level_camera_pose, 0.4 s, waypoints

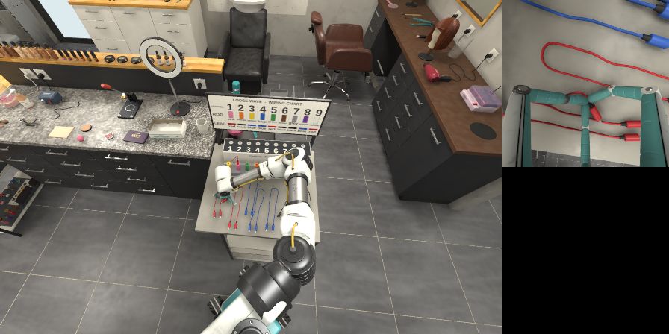R -134 1185 519, 0 100 0, -39 0 -92, 1, tips 0 -1 167, 9 7 167, -8 4 166. Base. Head -42 57. Camera 2044, 0 85 53, 100 0 0
R467796380500600500461500408001t500500500i500500500m500500500 B500500500 E500500

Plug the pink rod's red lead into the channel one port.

R465781383501599512469512406000t500507497i492494496m505497497
